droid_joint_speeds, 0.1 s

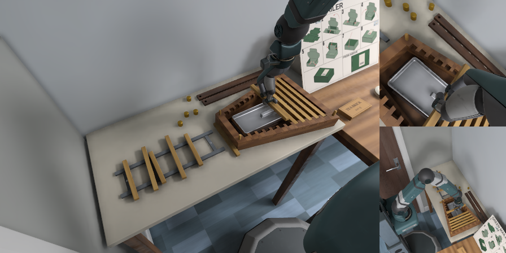R joints 12 36 117 25 -5, 456 -75 88, -56 7 -83, 82 -10 -56, 0, tips 30 61 108, 20 42 64, 5 43 114. Torso joints 686. Base. Camera 142 357 594, 58 -25 -78, -49 -87 -9

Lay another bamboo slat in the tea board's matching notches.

[0.13, 0.21, -0.11, -0.09, -0.17, 1.00, 0.000, 0.000, 0.000, 0.000, 0.000, 0.000, 0.000, 0.000, 0.000, 0.000, 0.000, 0.000, 0.00]
